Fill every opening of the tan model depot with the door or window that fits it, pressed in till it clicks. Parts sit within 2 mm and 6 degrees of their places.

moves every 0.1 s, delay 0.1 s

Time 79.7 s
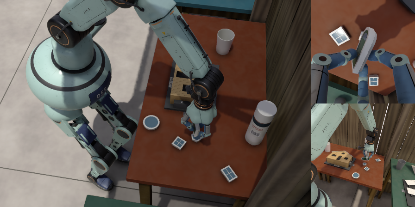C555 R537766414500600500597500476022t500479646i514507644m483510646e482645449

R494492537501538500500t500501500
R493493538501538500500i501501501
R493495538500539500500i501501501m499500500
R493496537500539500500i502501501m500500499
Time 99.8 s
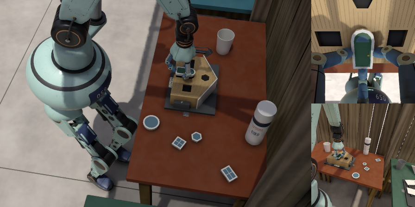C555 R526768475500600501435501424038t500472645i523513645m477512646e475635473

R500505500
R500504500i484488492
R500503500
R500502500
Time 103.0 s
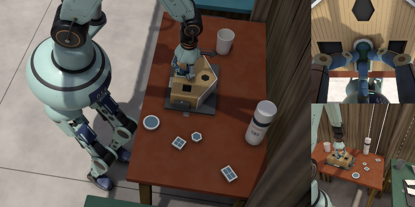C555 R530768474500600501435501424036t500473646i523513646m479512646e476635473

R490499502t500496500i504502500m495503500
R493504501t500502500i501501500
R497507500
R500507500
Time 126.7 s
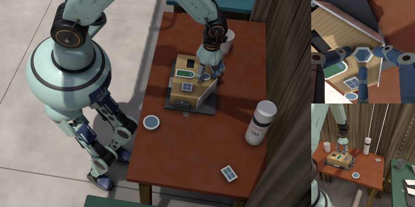C555 R549767471500600501534501406044t500469647i526515647m475515647e487643472

R500507500t500502500i499500500
R500507500m501499500
R500505500t500512500i490494500m510494500
R500503500t500503499i496498499m503498499
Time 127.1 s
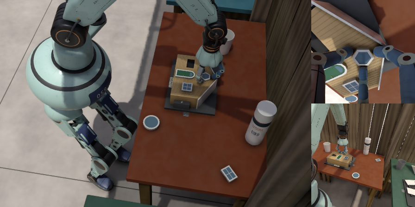C555 R549770471500600501534501406039t500473647i524514647m476514647e489644472

R500502500t500508497i489494496m510494496
Rt500504498i496497498m504497498
R500500500t500511497i489493496m512493496
R500498500t500516494i482490491m519489491
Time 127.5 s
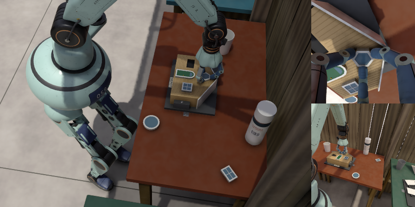C555 R549770471500600501534501406031t500477646i520512646m479512646e489644472

R500497500t500517493i480488490m521488490
Rm520488489
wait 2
R500500500t500508497i490494496m510494496
Rt500501500i499500500m501500500
R500499500t500498500i502501500m498501500
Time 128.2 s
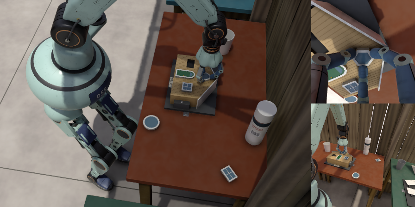C555 R549770471500600501534501406031t500477647i520512647m480512647e489644472

R500498500t500496500i503502500m497502500
R500494500t500491499i508504499m492504499
R500490498t500491500i508504500m493504500
R500487486t500494500i506503500
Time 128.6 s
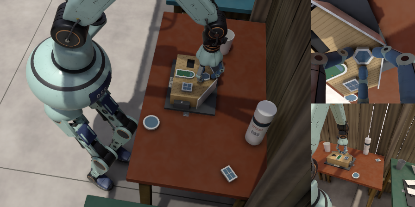C555 R549768471500600501534501406045t500469646i526515646m474515646e487643472

R500487472
R498490459
R498494452500499500500
R498497449499498500500
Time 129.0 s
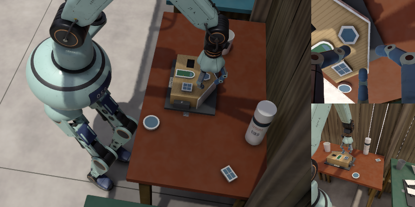C555 R549763454500600501535501406050t500467646i529516647m471516647e485642465

R499499448499498500500
R502501448500497500500
R503504449500497500500
R506505449499497500500
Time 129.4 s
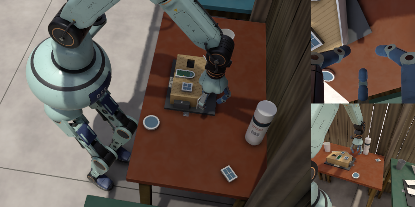C555 R549764431501600502539501408050t500467646i529516647m471516647e486646456

R508506449499497500500
R509508450499498500500
R511509450499498500500
R513510452499497500500
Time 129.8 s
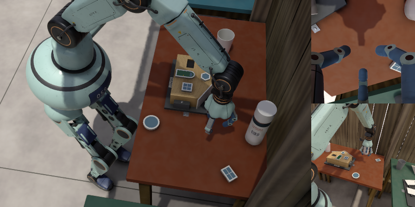C555 R554767409500600501542501409050t500467646i529516647m471516647e491655445

R514511452500497500500
R515514453500497500500
R515517455499497499500
R513519461499498499500
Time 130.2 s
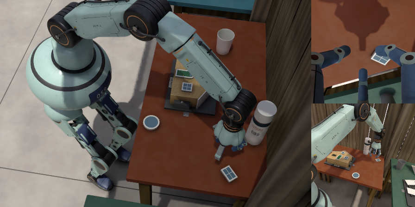C555 R560773388500600501547501412050t500467646i529516647m471516647e497671434

R510519470
R506517481499499500500
R503512491
R501505497
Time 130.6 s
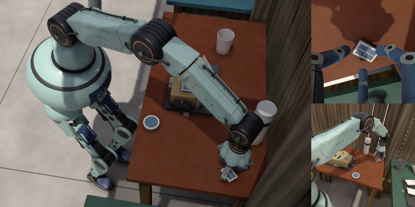C555 R563780379500600501548501412050t500467646i529516647m471516647e500683428

R500502499
hold
hold
R501503500
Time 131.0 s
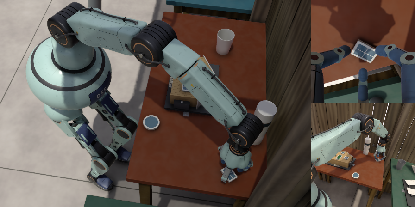C555 R563781379500600501548500412050t500467646i529516647m471516647e500683428

R501507500
R500510500
R500512500
R500511501
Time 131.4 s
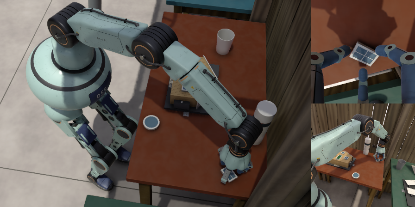C555 R563785379500600501548500412050t500467646i529516647m471516647e500686428

R500508501t500506500i495497500m505497500
R500505500t500512500i490494500m510494500
Rt500509500i493496500m507496500
R500501500t500504499i494497498m506497498
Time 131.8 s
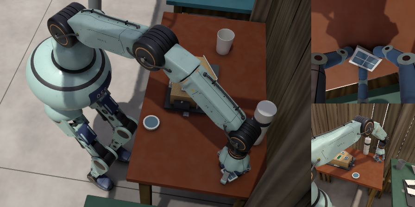C555 R563787379500600501548500412038t500474647i524513647m476514647e501687427

Rt500508496i487493494m513493494
Rt500514493i480489489m520488489
hold
R500499500
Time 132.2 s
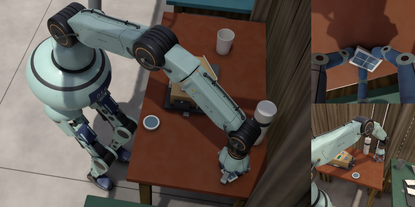C555 R563787379500600501548500412035t500475646i522512646m477512646e501687427

R500494500
R499488501i482490491m520491490
R496480507
R493473516
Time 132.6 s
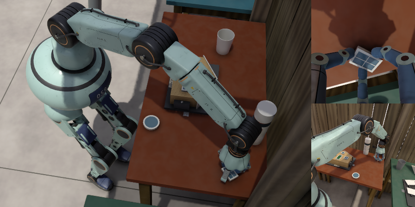C555 R562782380500600501548500412035t500475646i522512646m478512646e500683429

R488471528500502500500
R484474538500503500500
R482479543501504500500
R482483546501506500500
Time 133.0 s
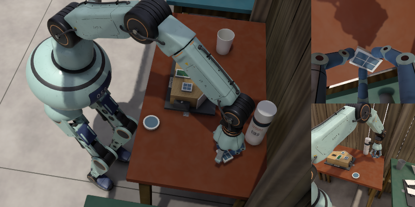C555 R556771395501600500544500410035t500475646i523512646m478512646e494663438

R483487547500508501500
R483489548500509501500
R485491548501510500500
R486492548501511500500
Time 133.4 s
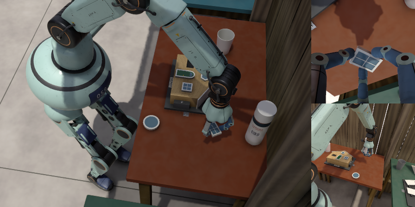C555 R549766416501600500532500405035t500475646i523512646m478512646e487649449

R487493549501511501500i481492491m519490491
R489495549501510501500
R490496550501510500500
R491496550501511500500
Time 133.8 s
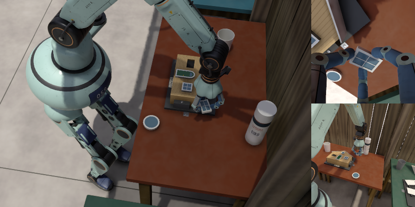C555 R543763438501600500516500401035t500475645i522512646m478512646e482641460

R493497550500511501500
R494499551500511500500
R495500552501511500500
R495500550501510500500
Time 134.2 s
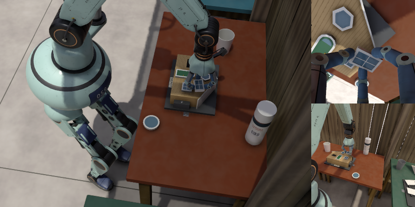C555 R540762461500600500499500400035t500475645i522512646m477512646e479637468

R495501551501509500500
R494502550501509500500
R495502545501507500500
R495502537501505500500
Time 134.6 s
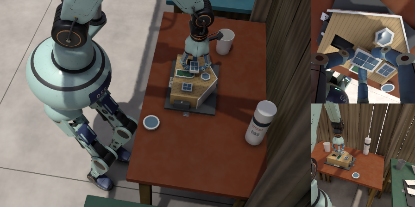C555 R538763482500600500486500401035t500475645i522512646m477512646e478636476

R496502526501504500500
R497501516
R498501507
hold
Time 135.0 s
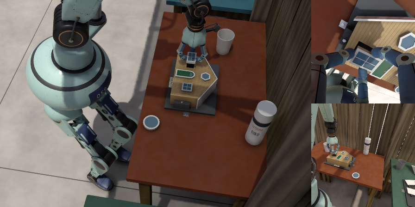C555 R536764490500600501483501401035t500475645i522512646m477512646e478636479

Rm520491491
hold
hold
R500504499500501500500
R500509499
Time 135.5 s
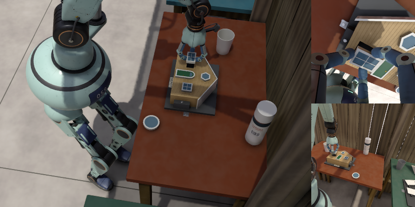C555 R536764490500600501482501402035t500476645i522512646m478512646e479636479

R500511500
R500510500
R500507500
R500506500
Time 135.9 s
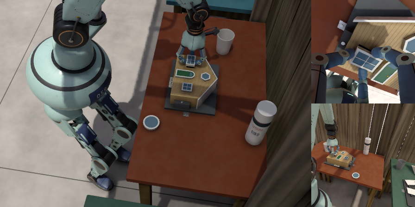C555 R536769490500600501482501402035t500476645i522512646m478512646e482638479

R500505500
R500504500
hold
R500502500
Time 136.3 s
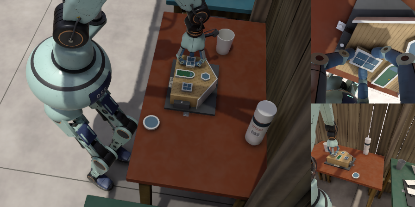C555 R536770490500600501482501402035t500476645i522512646m478512646e483639479

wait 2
Rt500509496i485493494m515494494
Rt500503499i495498498m505498498
Rt500499500i501500500m499500500
Rt500497500i502502500m497502500
Rt500497500i503502500m497502500
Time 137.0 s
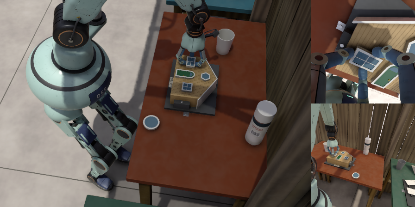C555 R536770490500600501482501402039t500473646i524513646m476513646e483639479

hold
hold
Rt500499500
R500499500m498501501
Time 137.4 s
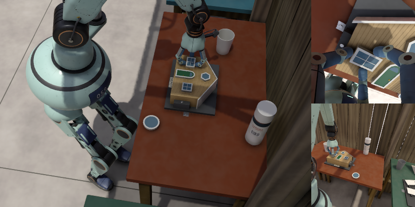C555 R536771490500600501482501402042t500471646i525514645m475514645e483639479

R500494500
R500489500t500504501i497499501m503499501
R500490499t500510501i491496501m510495501
R500493498t500510501i491495501m510495500
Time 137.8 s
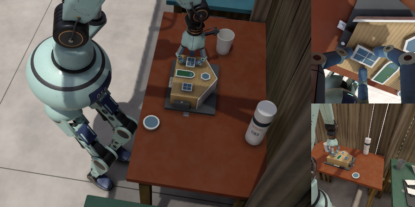C555 R536767490500600501482501402038t500475647i524514647m476514647e481637479

R500497497t500511500i490494500m511494500
R500500497t500505500i495497500m505497500
R500503498t500505500i495497500m505497500
R500506499t500503499i496498498m504498498
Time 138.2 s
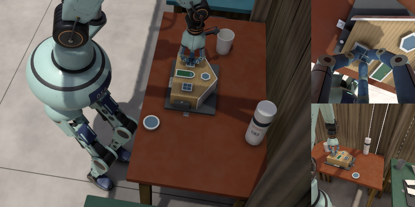C555 R536767489500600501482501402017t500484647i515509647m486508647e480637478

R500508500t500508497i490494495m510494495
R500508500t500501500i498499500m501499500
R500510500t500499501
R500513499t500497502
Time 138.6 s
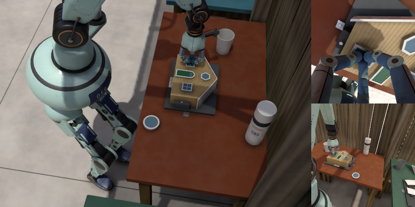C555 R536769489501600501482501402005t500489645i509505645m491505645e482638479

R500515499499500501500t500496502i503502502m496502502
Rt500488503i510506503m489506503
R500512499t500473502i523513502m476514502
R499507499t500469503i527515502m473516502
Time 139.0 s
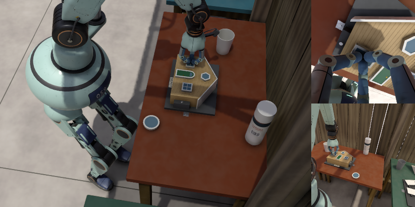C555 R536769489500600501482501402009t500487643i511506643m489506643e482638479

R499500499t500467504i529517503m471517503
R499496500t500475503i523514502m477514502
R501493502t500501500i503502501m496503501
R501495503t500511500i493496501m507496501
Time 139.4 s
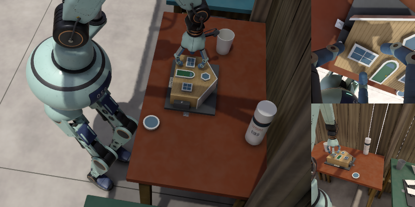C555 R536767489500600501482500402074t500455647i538522646m461523646e481638479

R500502502t500513500i490494501m510494501
R500507501i493496500m508495500
R500507501
R500506500t500506500i495497500m505497500
